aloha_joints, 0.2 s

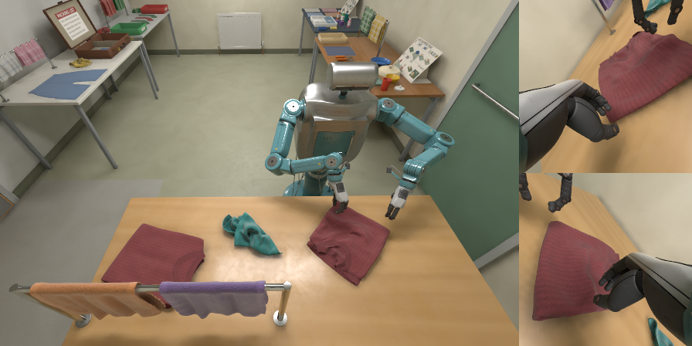R joints 66 21 -55 110 31 -96 48, 538 -59 904, 2 -2 -100, 97 24 1, 19, tips 15 30 125, 21 64 125, 4 64 125. L joints 81 49 -73 107 62 -63 30, 561 177 892, -1 -1 -100, -88 48 1, 30, tips 15 -24 124, 21 -69 125, 4 -69 125. Torso joints 234. Base. Camera 1179 -414 1793, -70 0 -72, 1 100 -1
[1.420, 0.864, -1.271, 1.862, 1.077, -1.091, 0.517, 0.31, 0.015, -0.024, 0.124, 0.021, -0.069, 0.125, 0.004, -0.069, 0.125, 1.160, 0.371, -0.969, 1.922, 0.549, -1.667, 0.843, 0.20, 0.015, 0.030, 0.125, 0.021, 0.064, 0.125, 0.004, 0.064, 0.125, 0.234, 0.000, 0.000, 0.000]

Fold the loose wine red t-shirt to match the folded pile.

[1.420, 0.864, -1.271, 1.862, 1.077, -1.091, 0.517, 0.31, 0.015, -0.024, 0.124, 0.021, -0.069, 0.125, 0.004, -0.069, 0.125, 1.133, 0.351, -0.942, 1.924, 0.513, -1.706, 0.880, 0.20, 0.015, 0.030, 0.125, 0.021, 0.064, 0.125, 0.004, 0.064, 0.125, 0.234, 0.000, 0.000, 0.000]
